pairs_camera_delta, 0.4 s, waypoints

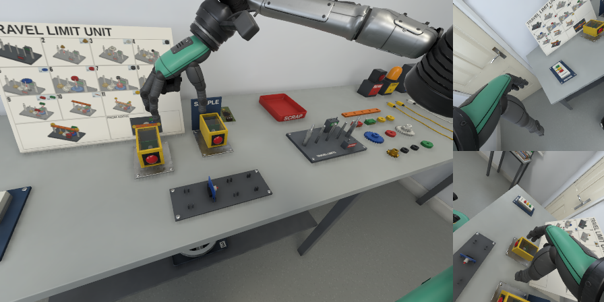R -99 -86 404, -10 74 67, -93 17 -32, 82, tips 15 -2 124, 24 95 125, 6 95 125, -10 41 65, -22 40 58. L -482 77 -42, -9 74 67, 35 65 -67, 96, tips 15 12 123, 21 -106 124, 4 -106 125, -13 -107 122, -28 -104 102. Base. Head -21 28. Camera 390, 9 -74 -67

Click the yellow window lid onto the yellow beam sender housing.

R: position x=+11 y=-2 z=-6 rotation rx=-0.3 ry=+0.1 rz=-0.3 thumb thumb_x=+0 thumb_y=-1 thumb_z=+0 index index_x=+0 index_y=+0 index_z=+0 middle middle_x=+0 middle_y=+1 middle_z=+0 ring ring_x=+0 ring_y=-1 ring_z=+1 little little_x=+0 little_y=-1 little_z=+1 | L: position x=-1 y=+0 z=+0 | base forward=+0 left=+0 turn_left=+0.0 | head pan=+0.1 tilt=+0.0
